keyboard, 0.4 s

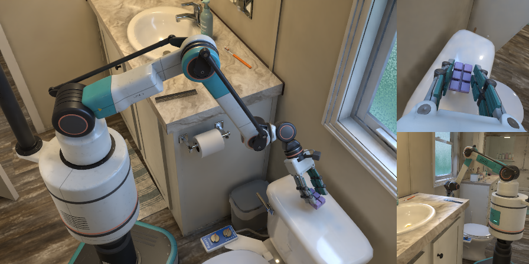R 378 1219 854, 44 71 -55, -78 -1 -63, 47. Camera 1604, -2 72 69, 100 3 0

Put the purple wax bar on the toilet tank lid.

> d16 f37 s31 e2 x10
